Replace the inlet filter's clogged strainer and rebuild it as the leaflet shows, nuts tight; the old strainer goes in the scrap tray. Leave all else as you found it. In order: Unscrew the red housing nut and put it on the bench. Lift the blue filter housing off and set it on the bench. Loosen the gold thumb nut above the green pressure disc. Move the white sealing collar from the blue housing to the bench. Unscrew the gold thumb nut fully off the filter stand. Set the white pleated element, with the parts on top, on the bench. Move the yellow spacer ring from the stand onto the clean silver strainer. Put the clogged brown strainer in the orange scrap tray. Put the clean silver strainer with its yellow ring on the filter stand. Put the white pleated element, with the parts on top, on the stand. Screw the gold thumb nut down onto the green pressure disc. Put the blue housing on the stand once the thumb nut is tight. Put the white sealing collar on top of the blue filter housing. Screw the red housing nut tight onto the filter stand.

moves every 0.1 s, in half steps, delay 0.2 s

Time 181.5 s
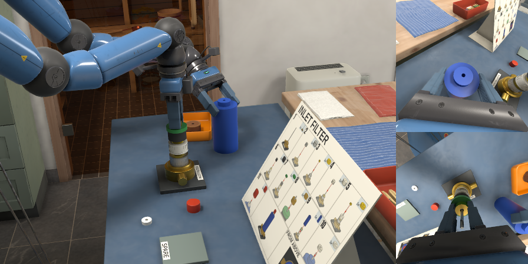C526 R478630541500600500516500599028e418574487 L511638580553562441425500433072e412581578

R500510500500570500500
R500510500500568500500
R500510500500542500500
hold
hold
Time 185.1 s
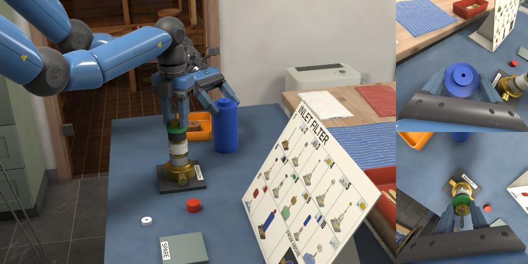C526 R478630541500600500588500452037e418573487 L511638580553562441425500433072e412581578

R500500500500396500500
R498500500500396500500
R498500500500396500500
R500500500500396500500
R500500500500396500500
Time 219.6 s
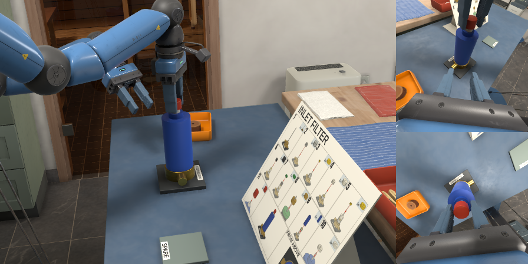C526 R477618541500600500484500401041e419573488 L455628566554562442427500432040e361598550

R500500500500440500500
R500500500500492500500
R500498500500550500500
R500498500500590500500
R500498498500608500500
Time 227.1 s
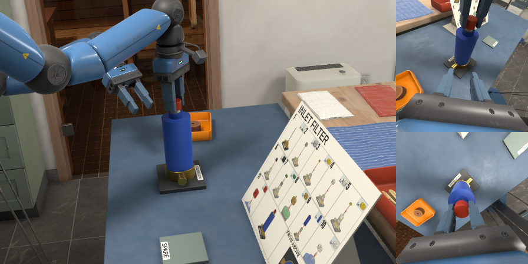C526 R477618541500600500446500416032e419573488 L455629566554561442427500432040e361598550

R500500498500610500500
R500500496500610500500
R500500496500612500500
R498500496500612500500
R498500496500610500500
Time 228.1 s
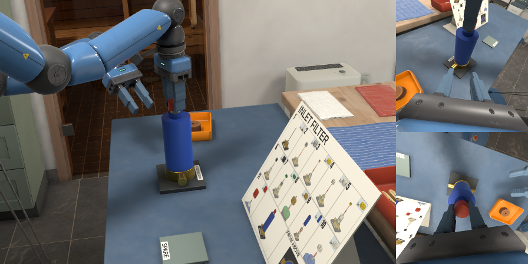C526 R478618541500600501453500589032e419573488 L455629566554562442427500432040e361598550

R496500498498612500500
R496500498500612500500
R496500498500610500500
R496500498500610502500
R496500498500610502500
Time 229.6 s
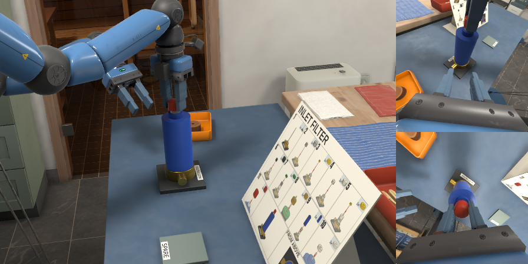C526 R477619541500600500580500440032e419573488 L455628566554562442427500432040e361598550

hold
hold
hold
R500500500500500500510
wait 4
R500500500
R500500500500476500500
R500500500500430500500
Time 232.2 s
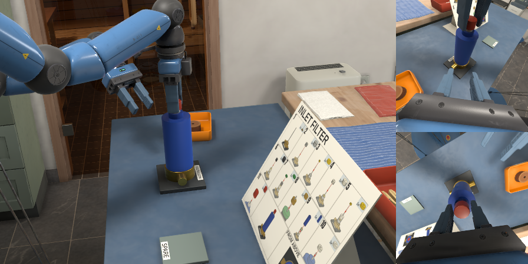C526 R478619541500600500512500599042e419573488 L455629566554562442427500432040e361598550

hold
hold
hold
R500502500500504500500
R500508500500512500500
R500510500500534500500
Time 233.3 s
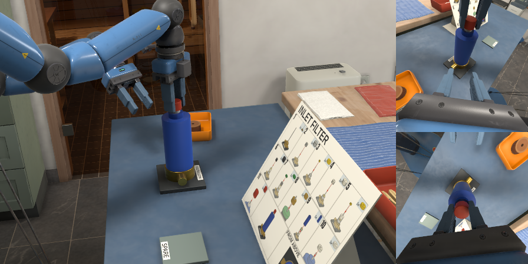C526 R477619541500600500561500579032e419572488 L454628566554562442427500432040e361598550

hold
hold
R500510500500534500500
R500510500500568500500
R500510500500580500500
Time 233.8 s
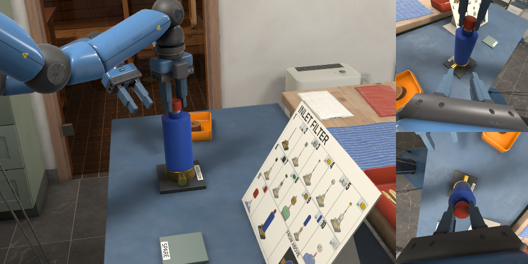C526 R477619541500600500581500558032e419572488 L454628566554562442427500432040e361598550

R500510500500574500500
R500510500500546500500
hold
R500510500500504500500
hold
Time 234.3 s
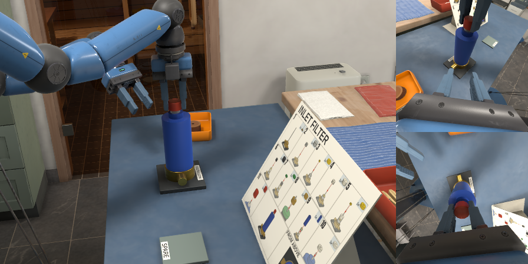C526 R477619541500600500600500506032e419572488 L454628566554562442427500432040e361598550

hold
R500510500500534500500
R500510500500566500500
R500510500500578500500
R500510500500574500500
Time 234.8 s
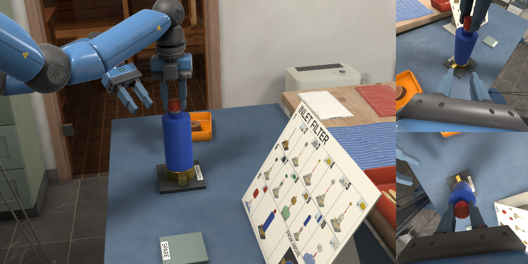C526 R477619541500600500599500488032e419572488 L454628566554562442427500432040e361598550

R500510500500548500500
hold
hold
hold
R500504500
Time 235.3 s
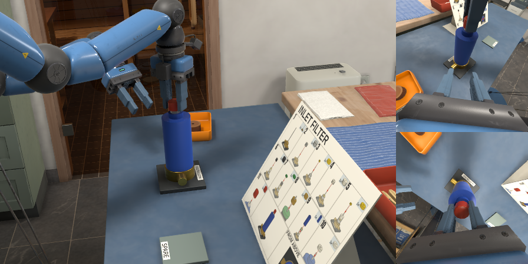C526 R477619541500600500585500448032e419572488 L454628566554562442427500432040e361598550

R500498500500500500510
R500496500500500500509
hold
hold
R498500498500494500500
R500500500500456500500
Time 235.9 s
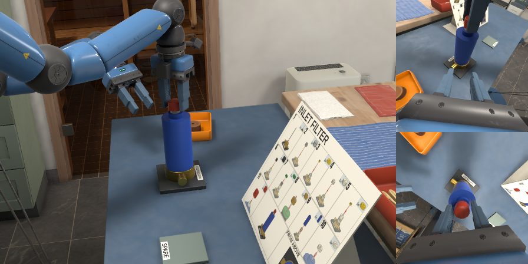C526 R478618541500600500585500448042e419572488 L455628566554562442427500432040e361598550

R500500500500416500500
R500500500500398500500
R500500500500396500500
R500500500500396500500
R498500500500394500500
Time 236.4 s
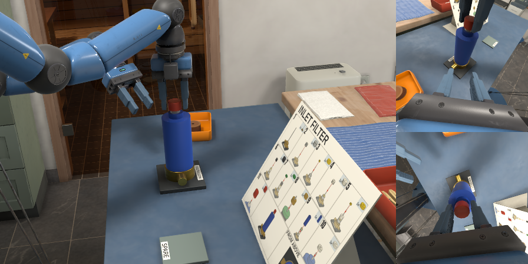C526 R478619541500600500600500508041e419572488 L455628566554562442427500432040e361598550

R498500500500394500500
R500500500500394500500
R500500500500394500500
R500500500500402500500
R500500498500438500500
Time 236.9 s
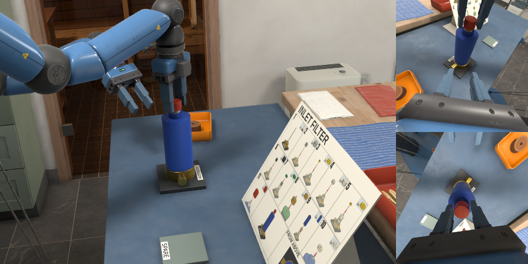C526 R477619541500600500548500588041e419573488 L455628566554562442427500432040e361598550

hold
hold
R500500500500500500483
hold
hold
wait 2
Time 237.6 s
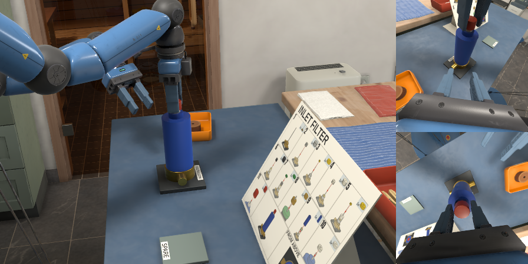C526 R478619541500600500512500599041e419573488 L455628566554562442427500432040e361598550

hold
R498500500500502500500
R498506500500508500492
R498510500500516500500
R498512500500538500500
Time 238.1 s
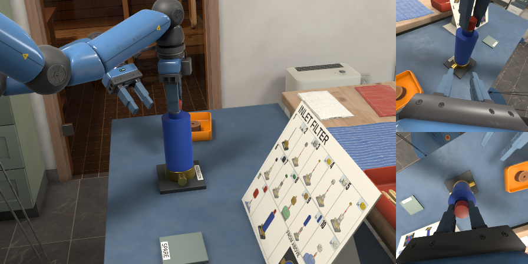C526 R478619541500600500513500599032e419573488 L455628566554562442427500432040e361598550

R498512500500560500500
R498512500500570500500
R498512500500566500500
R498512500500542500500
R500512500500516500500
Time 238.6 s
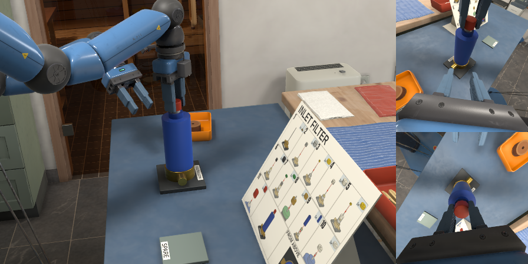C526 R478619541500600500556500583032e419572488 L454628566554562442427500432040e361598550

hold
hold
R498512500500534500500
R498512500500568500500
R498512500500578500500
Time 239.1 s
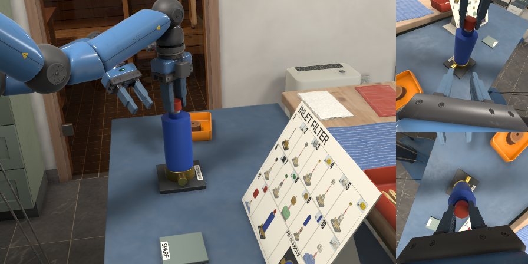C526 R478619541500600500568500573032e419572488 L454628566554562442427500432040e361598550

R500512502502574500500
R500510502502548500500
hold
hold
hold
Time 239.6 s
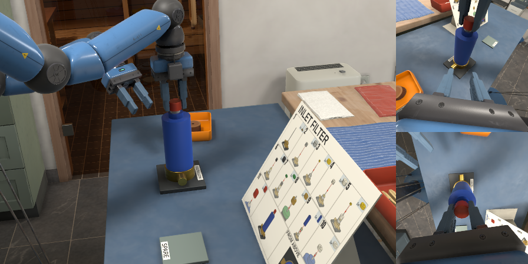C526 R478619541500600500597500525032e419572488 L454628566554562442427500432040e361598550

R500510502500534500500
R500510502500568500500
R500510502500580500500
R500510500500576500500
R500510500500548500500
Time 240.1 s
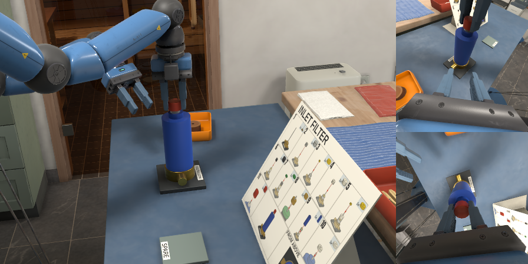C526 R477619541500600500600500494032e419572488 L454628566554562442427500432040e361598550

R500510502500520500500
hold
hold
R500504500
R500498500500504500519
hold
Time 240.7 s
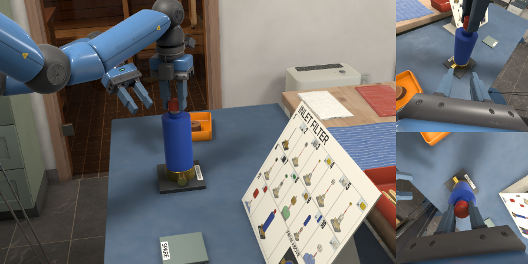C526 R477619541500600500595500468032e419572488 L454628566554562442427500432040e361598550

R500496500500504500500
hold
R500498500
hold
R500498500
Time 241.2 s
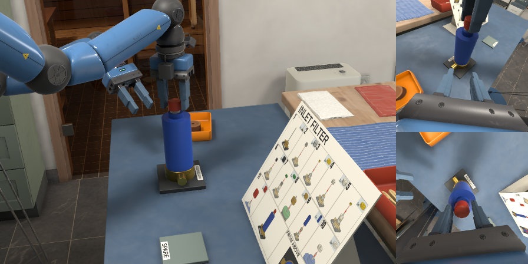C526 R477618541500600500594500466051e419573488 L455628566554562442427500432040e361598550

R500480500
R500464498
R506456494500502500500
R514458484500504500500
R529474461500508500500
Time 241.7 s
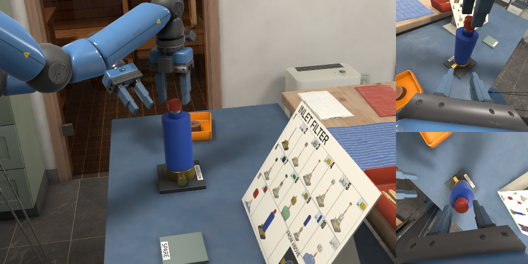C526 R478613541500600500594500466051e419572488 L455629566554562442427500432040e361598550

R541494439500514500500
R550508419500518500500
R550512407500520500500
R548514403500522500500
R544512401500522500500
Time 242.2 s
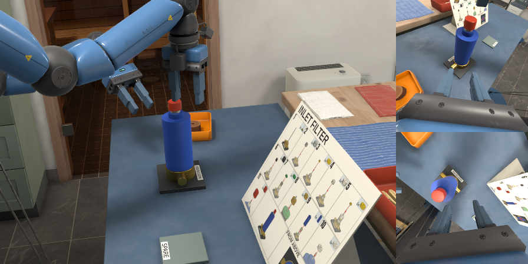C526 R488610526500600500589500455051e424572483 L455629566554561442427500432040e361598550

R540510399498522500500
R538508399498522500500
R536506399500522500500
R532504397500522500500
R530502395500522500500
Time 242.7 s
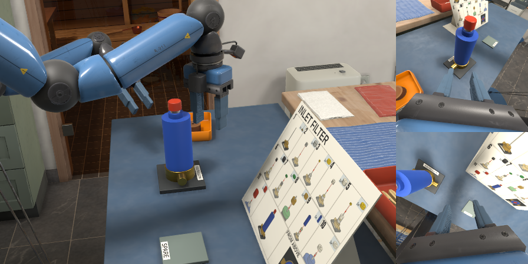C526 R498612501500600500579500438051e428575470 L455628566554561442427500432040e361598550

R528502397498522500500
R524500400498522500500
R520498408500520498500
R513496430500514498500
R509498456498508500500
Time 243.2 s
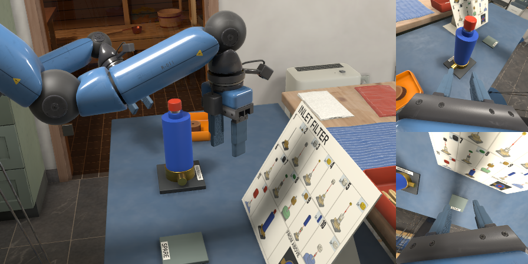C526 R507613470500600500562500422051e431575457 L455628566554562442427500432040e361598550

R504498478498504500500
R500500494500502500500
hold
hold
hold
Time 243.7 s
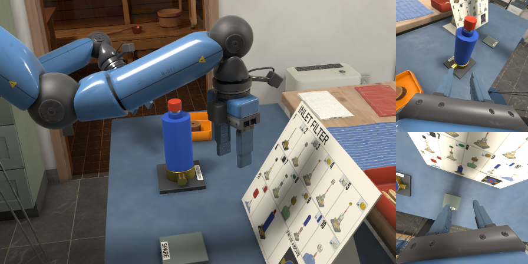C526 R509613461500600500558500418051e432575452 L455629566554562442427500432040e361598550

hold
hold
hold
hold
hold
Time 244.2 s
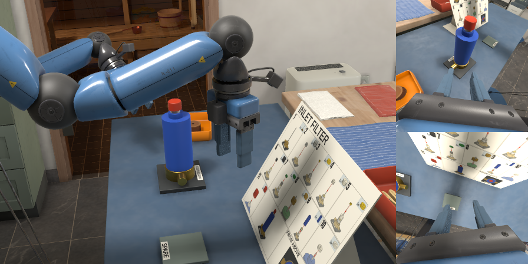C526 R509613461500600500558500418051e432575452 L455628566554562442427500432040e361598550

R500498500
hold
hold
hold
hold
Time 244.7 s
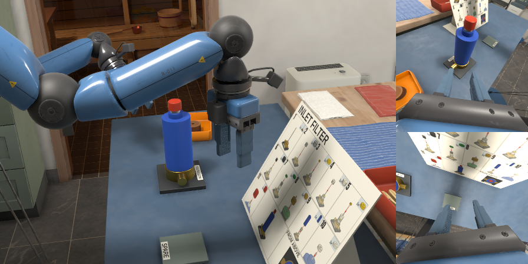C526 R509613461500600500558500418051e432575452 L455629566554562442427500432040e361598550

done
